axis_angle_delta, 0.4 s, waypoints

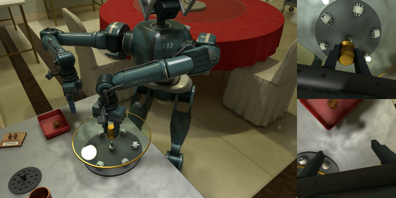R 359 -288 865, 0 0 -100, -89 -46 0, 110. L 473 -50 870, 0 -1 -100, 0 -100 1, 34. Base. Camera 1018 291 1491, -76 -27 -60, -33 94 0

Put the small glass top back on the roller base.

right position: -0.8 -3.2 0.4; rotation: -0.91 0.06 -0.41 0.9
left position: -0.7 -1.1 -2.2; rotation: -0.43 0.89 0.13 0.4; gripper: 1.8
base: 0.0 0.0 0.1
